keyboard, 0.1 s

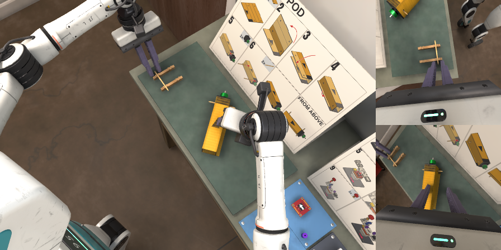R 95 885 307, -19 93 33, 92 28 -27, 54. L -129 914 501, 21 93 -32, -83 0 -55, 15. Base. Camera 940, -3 94 33, 100 3 0

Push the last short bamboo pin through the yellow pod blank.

R> x1 L> x15
